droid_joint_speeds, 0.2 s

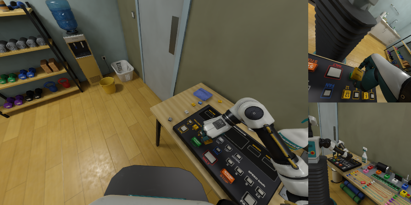R joints 6 52 130 99 -103 -62, 298 -251 140, 0 0 -100, -33 94 0, 22, tips 15 20 124, 15 70 125, 7 44 63, -10 42 56, -22 42 51. Torso joints 399. Base. Camera 75 -2 649, 66 4 -75, 5 -100 0

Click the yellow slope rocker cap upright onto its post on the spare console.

[0.00, 0.01, 0.01, 0.00, 0.01, 0.00, 0.93, 0.000, 0.000, 0.000, 0.000, 0.000, 0.000, 0.000, 0.000, 0.000, 0.000, 0.000, 0.000, 0.000, 0.000, 0.000, 0.000, 0.081, -0.025, 0.53]
